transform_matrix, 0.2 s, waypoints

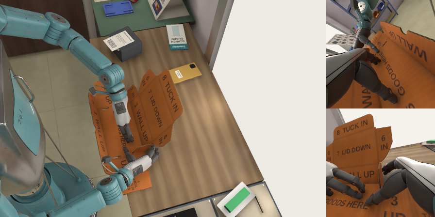R 455 -83 823, 17 82 -54, 98 -16 6, 86, tips 15 -3 125, 21 97 126, 4 99 125. L 426 25 814, 15 -3 -99, -1 100 -3, 96, tips 15 13 123, 21 -104 125, 4 -106 125. Base. Camera 330 -554 1883, 21 49 -84, 95 -29 6
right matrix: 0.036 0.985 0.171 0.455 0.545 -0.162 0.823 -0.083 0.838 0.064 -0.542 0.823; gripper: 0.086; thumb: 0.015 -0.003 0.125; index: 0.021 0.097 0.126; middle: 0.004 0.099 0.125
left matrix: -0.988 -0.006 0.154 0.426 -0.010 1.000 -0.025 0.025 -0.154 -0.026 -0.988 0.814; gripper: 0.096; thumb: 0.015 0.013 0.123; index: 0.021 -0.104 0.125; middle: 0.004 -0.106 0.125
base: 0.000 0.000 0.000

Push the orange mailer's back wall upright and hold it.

right matrix: 0.019 0.981 0.195 0.448 0.599 -0.167 0.783 -0.066 0.800 0.102 -0.591 0.824; gripper: 0.088; thumb: 0.015 -0.005 0.125; index: 0.021 0.099 0.126
left matrix: -0.991 -0.004 0.133 0.421 -0.005 1.000 -0.011 0.027 -0.133 -0.011 -0.991 0.799; gripper: 0.089; thumb: 0.023 0.006 0.125; index: 0.021 -0.107 0.124; middle: 0.006 -0.110 0.125
